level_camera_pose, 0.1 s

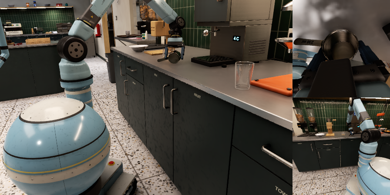R 168 234 1430, -15 88 -46, 95 0 -30, 94. Camera 1133, -1 33 94, 100 4 0
R542558607485588454595500470094

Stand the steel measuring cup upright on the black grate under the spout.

R542559607
